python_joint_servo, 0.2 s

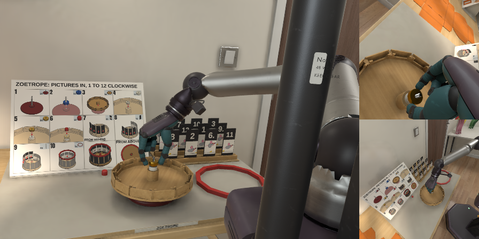R joints 21 75 82 99 -53 49 -40, 417 318 115, -1 0 -100, -25 97 0, 16, tips 16 25 124, 15 68 125, 7 45 69, -10 41 62, -21 40 57. Torso joints 699. Base. Camera -407 314 460, 96 -7 -26, -5 -100 8
arm.servo_j([0.368, 1.304, 1.424, 1.730, -0.919, 0.852, -0.692])
arm.gripper.move(0.016)
arm.move_thumb(0.016, 0.025, 0.124)
arm.move_index(0.015, 0.068, 0.125)
arm.move_middle(0.007, 0.045, 0.069)
arm.move_ring(-0.010, 0.041, 0.062)
arm.move_little(-0.021, 0.040, 0.057)
torso.move(0.699)
base.move(0.000, 0.000, 0.000)

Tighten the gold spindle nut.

arm.servo_j([0.367, 1.304, 1.423, 1.729, -0.920, 0.851, -0.692])
arm.gripper.move(0.014)
arm.move_thumb(0.002, 0.028, 0.124)
arm.move_index(0.027, 0.065, 0.125)
arm.move_ring(-0.010, 0.041, 0.063)
